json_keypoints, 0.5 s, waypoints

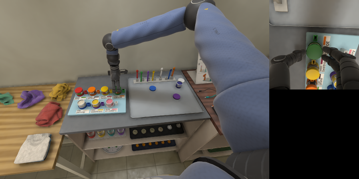R 787 -62 80, 1 1 -100, -98 20 0, 51, tips 0 -38 177, 15 36 178, -15 36 178. Base. Head -15 46. Camera 136 -26 719, 67 -18 -72, -26 -97 0
{"arm": {"points": [786.2, -63.8, 199.8, 821.7, -69.4, 79.9, 751.9, -54.8, 79.7], "thumb": [0.0, -37.9, 176.5], "index": [15.2, 35.9, 177.9], "middle": [-15.2, 36.0, 178.1]}, "base": [0.0, 0.0, 0.000], "head": [-0.265, 0.803]}

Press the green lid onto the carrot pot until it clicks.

{"arm": {"points": [810.6, -67.8, 219.8, 855.0, -76.2, 99.8, 766.6, -57.7, 99.8], "thumb": [0.0, -47.3, 176.5], "index": [15.2, 45.5, 177.9], "middle": [-15.2, 45.6, 178.1]}}
